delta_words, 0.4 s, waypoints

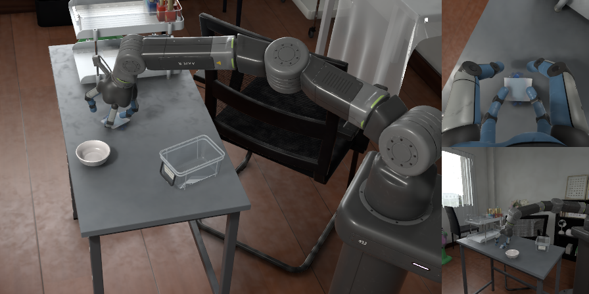R -228 1035 1356, -31 91 28, 95 30 10, 61, tips 0 -37 147, 37 0 147, 2 39 147, -34 3 147. Camera 1061, 5 64 77, 100 -7 0

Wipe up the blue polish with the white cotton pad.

R left 10 down 2 near 14 tipaway 0 open 2t500501500i499500500m495500501r493498501
